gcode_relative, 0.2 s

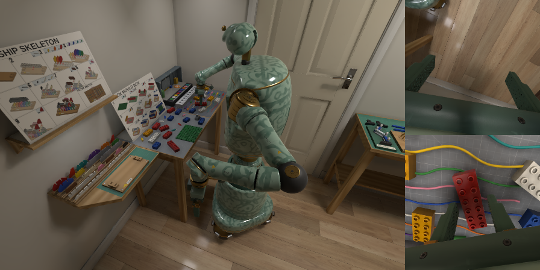R 383 -462 30, 0 0 -100, -19 98 0, 46. L 215 469 84, 0 0 -100, 0 100 0, 110. Base. Camera 121 941 792, 14 -78 -61, -98 -18 0

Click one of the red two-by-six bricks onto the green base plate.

T1 G91 G1 X-0.6 Y0.1 Z-7.6
